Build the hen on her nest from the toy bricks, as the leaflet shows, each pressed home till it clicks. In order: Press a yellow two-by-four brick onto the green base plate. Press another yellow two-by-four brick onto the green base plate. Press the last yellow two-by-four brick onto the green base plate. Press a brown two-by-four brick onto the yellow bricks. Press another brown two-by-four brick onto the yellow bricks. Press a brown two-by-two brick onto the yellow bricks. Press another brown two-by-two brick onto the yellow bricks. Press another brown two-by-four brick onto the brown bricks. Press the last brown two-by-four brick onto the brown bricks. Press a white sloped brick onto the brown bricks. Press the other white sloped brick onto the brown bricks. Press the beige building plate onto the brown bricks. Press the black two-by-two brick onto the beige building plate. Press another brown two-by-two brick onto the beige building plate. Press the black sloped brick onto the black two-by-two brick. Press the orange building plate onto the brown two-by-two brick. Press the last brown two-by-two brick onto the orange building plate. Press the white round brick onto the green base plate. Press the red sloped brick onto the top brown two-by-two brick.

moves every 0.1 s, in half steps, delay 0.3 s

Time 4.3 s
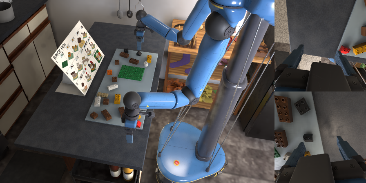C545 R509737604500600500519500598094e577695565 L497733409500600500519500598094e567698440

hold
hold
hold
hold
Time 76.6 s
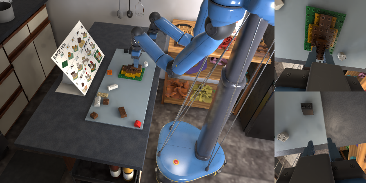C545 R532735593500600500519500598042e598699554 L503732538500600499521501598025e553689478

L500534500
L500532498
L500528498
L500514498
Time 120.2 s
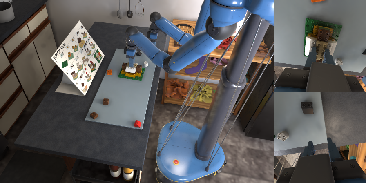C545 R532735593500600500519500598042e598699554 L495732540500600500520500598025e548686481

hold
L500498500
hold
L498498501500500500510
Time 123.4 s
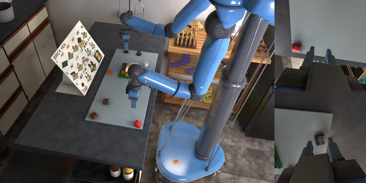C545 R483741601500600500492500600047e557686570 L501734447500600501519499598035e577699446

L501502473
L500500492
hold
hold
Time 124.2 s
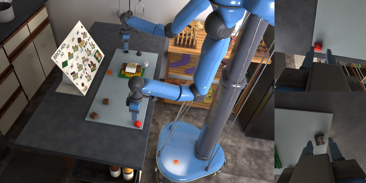C545 R483741601500600500492500600047e557686570 L502735435500600500519500598035e578699446

R500520500
R500510500
hold
hold
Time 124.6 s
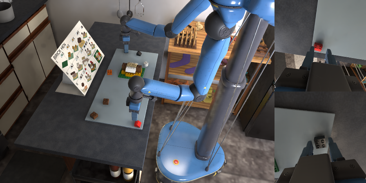C545 R483747601500600500491500600047e557686570 L502735435500600500519500598035e578699446

R502498499500500500460
R502500499500500500460
R500500500500500500460
R500500500500500500460
R500498500500500500469
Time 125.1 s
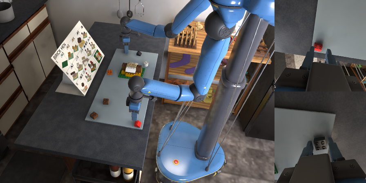C545 R484747601500600500491500600047e557686570 L502735435500600500519500598035e578699446

hold
R500484500
R500458500
R500442484500502500500
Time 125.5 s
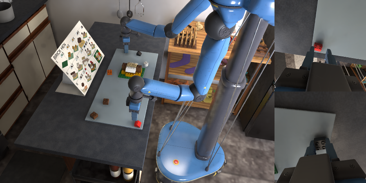C545 R484747601500600500491500600031e557686570 L502735435500600500519500598035e578699446

R500444452500508500500
R501456423500512500500
R501466407500512500500
R501472399499514498500
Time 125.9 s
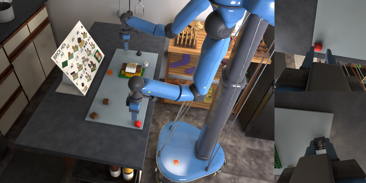C545 R483738598500600500493500600031e558687568 L502735435500600500519500598035e578699446

R501472399499516498500
R501474399498516501500
R499476399498514501500
R499478401499514498500
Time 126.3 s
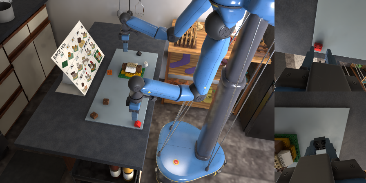C545 R483731577500600501503499600031e560689560 L502735435500600500519500598035e578699446

R499482401499514498500
R500494411498512501500
R501510432498510501500
R502520458498508501500
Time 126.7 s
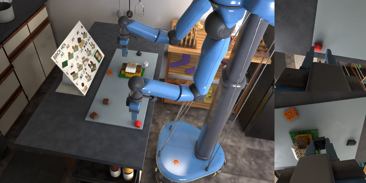C545 R483726555500600501514499599031e559689552 L502735435500600500519500598035e578699446

R502520483
R499514498
hold
hold
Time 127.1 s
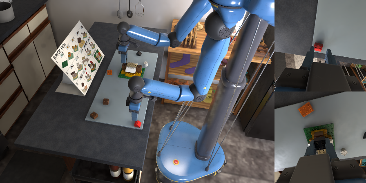C545 R483728542500600500521500598031e560689549 L502735435500600500519500598035e578699446

hold
R504502499
R506504498
R504506501
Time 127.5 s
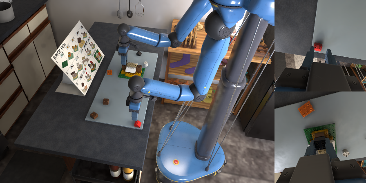C545 R483729542500600500521500598031e560689549 L502735435500600500519500598035e578699446

R502508501
R500512500
R500516500
R502522499
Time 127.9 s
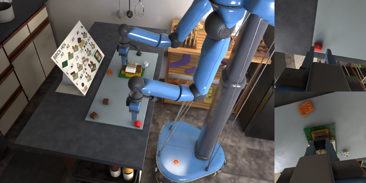C545 R484730542500600500521500598031e561690549 L502735435500600500519500598035e578699446

R500526500
R500524500
hold
R502512499
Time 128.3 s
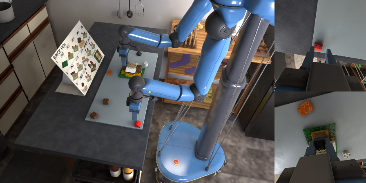C545 R484732542499600500521500598031e561690549 L502735435500600500519500598035e578699446

R502500499
R502498499
hold
R502496499
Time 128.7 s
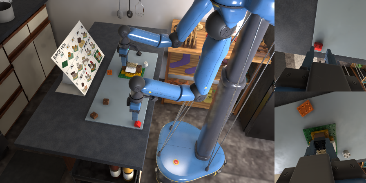C545 R484732542500600500521500598031e562690549 L502735435500600500519500598035e578699446

hold
R500498500
hold
hold
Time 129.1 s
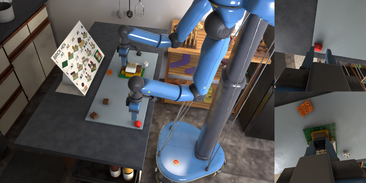C545 R484731542500600500521500598031e562690549 L502735435500600500519500598035e577699446

hold
hold
hold
R502502499500500500511
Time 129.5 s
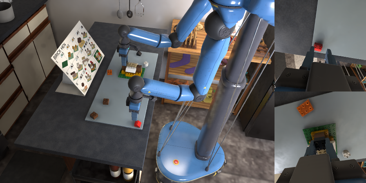C545 R483731542500600500521500598031e561690549 L502735435500600500519500598035e578699446

hold
hold
R500500500
R500496500 L496498501500500500511
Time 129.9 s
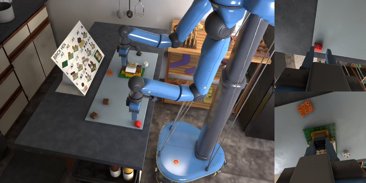C545 R484732542500600500521500598035e562690549 L502735435500600500519500598035e578699446

R500478500 L472496505500506500500
R502462506 L445496510500514500500
R503470536 L419494513500518500500
R506490571 L403492515500522500500
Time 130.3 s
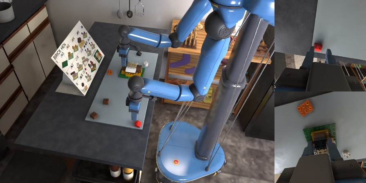C545 R484728542500600500521500598042e561690549 L498735436500600500522500598035e575699445

R517504591 L395498519500524500500
R530510600500498500500 L394504521501524502500
R540512599 L394508521501526502500
R547514593 L393508519501526502500
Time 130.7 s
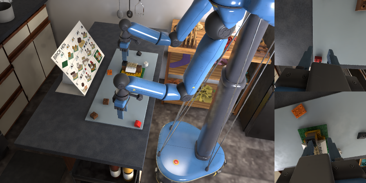C545 R487727558500600500521500598042e563691553 L476734439501600500538500593046e556696444

R554514589502500499500 L399512516501524502500
R559514586 L406516514501522502500
R563512583 L428522510501516502500
R565510582502498499500 L453522508501510502500
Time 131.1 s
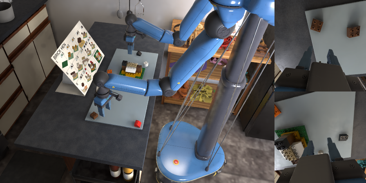C545 R498730579500600500520500598042e571694559 L453737444500600500555500584046e535687445

R567508582 L479514506
R569506583 L494504502501502502500
R571506583 L502500499
R569506581
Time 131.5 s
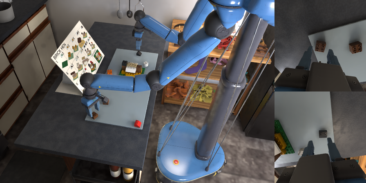C545 R510732594499600500519500598042e580696562 L444741445500600500560500580046e524679446

R565502582
R563496583501498498500
R558494582
R553498577
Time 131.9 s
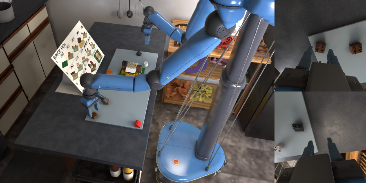C545 R526733613499600500519500598042e586697564 L445741445500600500561500580046e525680446

R540498560
R526496543
R512498522
R503500505
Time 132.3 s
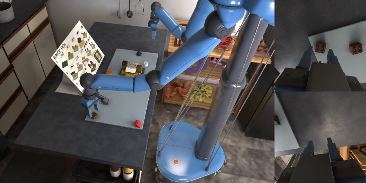C545 R538732630500600500518500598042e586696569 L445741445500600500560500580046e525680446

hold
hold
hold
L501516502
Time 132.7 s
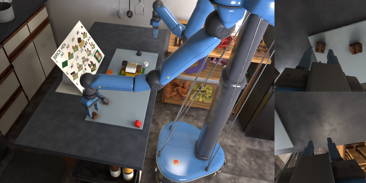C545 R539732631500600500518500598042e586696571 L444741445500600500560500580046e525680446

L501532502
L500532500
L500522500
L500510500
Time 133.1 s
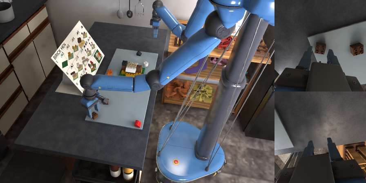C545 R539732631500600500518499598042e586696571 L445744445500600500560500580046e524679446

hold
hold
L502500499500500500460
L500500500499500498460
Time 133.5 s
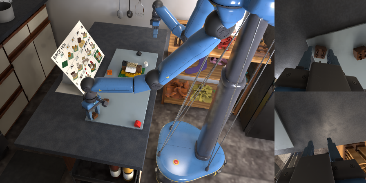C545 R539732631500600500518499598042e586696571 L444747445500600500560500580046e524679446

L500500500500500500460
hold
L500498500500500500460
L500498500500500500469
L500494500
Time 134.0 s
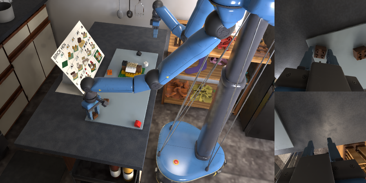C545 R539732631500600500518499598042e586696571 L444747445500600500560500580031e524679446

L502472499
L505448505
L520446530499496498500
L540456558499492498500
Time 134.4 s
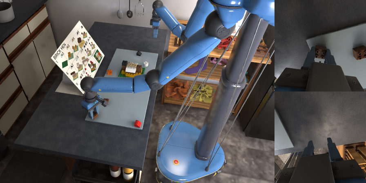C545 R539732631500600500518499598042e586696571 L444745445500600500560500580030e524679446

L553470577500490500500
L560480588500488500500
L563484593499488498500
L563486591499488498500
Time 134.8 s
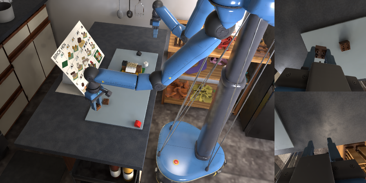C545 R539732631500600501518499598042e586696571 L452735456499600500557500582030e531684450

L563488591501488498500
L563488591502488499500
L563486591502486499500
L563486591499486498500
